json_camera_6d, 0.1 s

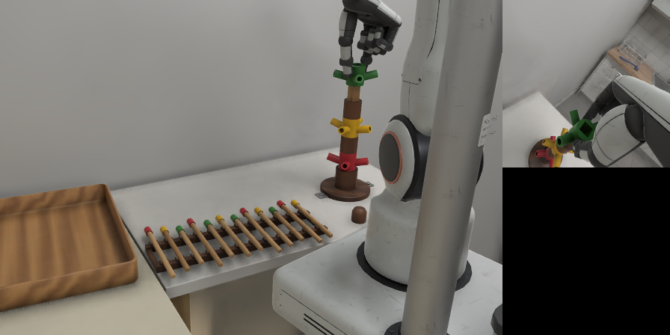R 245 -234 1281, -6 89 45, 72 -28 63, 21, tips 21 36 176, 21 93 178, 9 64 89, -14 60 80, -31 59 72. Base. Camera 617, 2 -92 -40
{"arm": {"position": [0.245, -0.234, 1.281], "rotation": [-0.689, -0.364, 0.627, 0.723, -0.275, 0.634], "gripper": 0.021, "thumb": [0.021, 0.036, 0.176], "index": [0.021, 0.093, 0.178], "middle": [0.009, 0.064, 0.089], "ring": [-0.014, 0.060, 0.080], "little": [-0.031, 0.059, 0.072]}, "base": [0.000, 0.000, 0.000]}

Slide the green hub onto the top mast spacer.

{"arm": {"position": [0.244, -0.221, 1.288], "rotation": [-0.689, -0.364, 0.627, 0.723, -0.275, 0.634], "gripper": 0.005, "thumb": [0.022, 0.056, 0.171], "index": [0.024, 0.072, 0.172], "middle": [0.009, 0.064, 0.089], "ring": [-0.014, 0.061, 0.079], "little": [-0.030, 0.059, 0.073]}, "base": [0.000, 0.000, 0.000]}
